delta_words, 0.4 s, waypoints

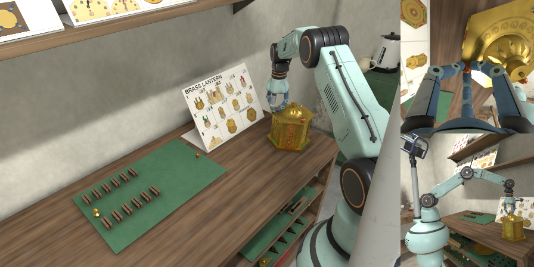R 299 621 1061, 1 100 0, 51 0 -86, 11, tips 0 -14 146, 12 7 146, -12 6 146. Base. Camera 1587, -3 57 82, 100 5 0

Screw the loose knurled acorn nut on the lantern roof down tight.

R up 1 away 1 ccw 11 open 8t500496500i504503500m496503500 B500500500
